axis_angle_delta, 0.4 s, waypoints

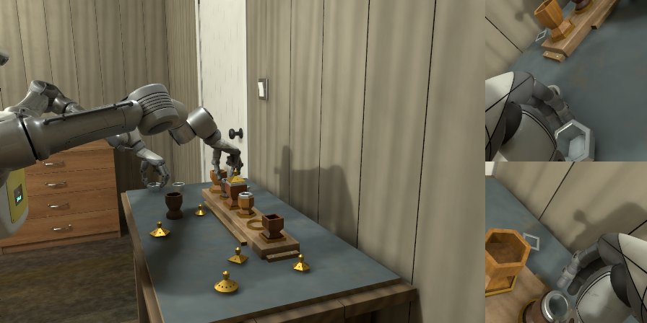R 746 198 951, 0 0 -100, 97 25 0, 40, tips 14 20 134, 26 77 136, 7 77 135, -11 46 60. L 527 486 871, 0 0 -100, -91 42 0, 49, tips 13 -16 134, 26 -81 136, 7 -81 136, -11 -45 61. Base. Camera 335 -1102 1295, 33 92 -21, 94 -34 -1

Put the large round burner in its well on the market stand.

right position: -6.0 -1.2 2.2; rotation: -0.01 -0.01 -1.00 8.5; gripper: 7.2; thumb: -0.3 -1.6 0.0; index: 0.0 1.9 0.0; middle: 0.0 1.8 0.0; ring: 0.0 -0.3 1.0
left position: 1.7 -1.5 4.8; rotation: -0.06 0.03 1.00 1.9; gripper: 3.4; thumb: 0.0 -1.0 -0.1; index: 0.0 0.5 -0.1; middle: 0.0 0.5 -0.1; ring: 0.0 -0.1 -0.1
base: 0.0 0.0 0.0
